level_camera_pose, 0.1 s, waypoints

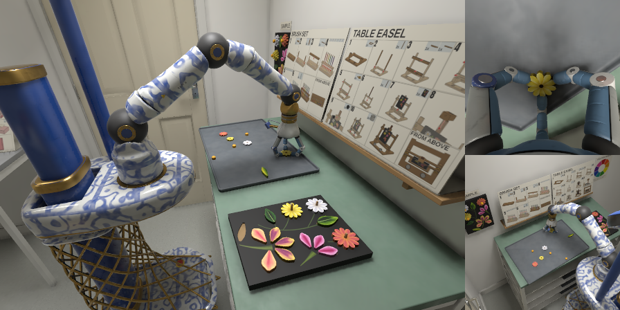R 201 464 814, 0 100 0, 91 0 41, 40, tips 0 -29 133, 25 13 132, -25 13 131. Base. Camera 470, -3 49 87, 100 6 0
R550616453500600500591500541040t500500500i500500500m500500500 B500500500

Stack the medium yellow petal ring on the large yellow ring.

R550607451500600500591500541026t500510495i486493493m515493492
